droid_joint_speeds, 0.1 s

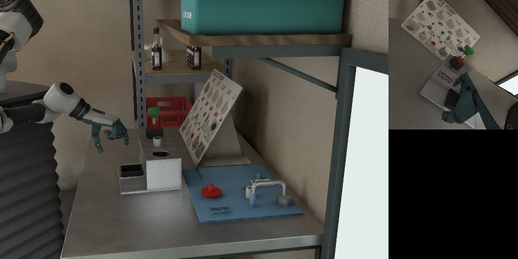R joints -54 12 140 -40 -60 69, 184 -343 94, 15 -17 -97, 69 -69 23, 46, tips 15 4 124, 15 86 125, 6 44 75, -10 40 66, -22 39 60. Torso joints 394. Base. Camera -728 -1208 517, 81 51 -29, 53 -85 0

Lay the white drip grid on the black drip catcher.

[0.08, 0.09, 0.02, -0.48, -0.44, 0.51, 0.70, 0.004, 0.044, -0.001, 0.001, -0.034, 0.000, 0.000, 0.000, 0.000, 0.000, 0.000, 0.000, 0.000, 0.000, 0.000, 0.000, 0.000, 0.000, 0.00]
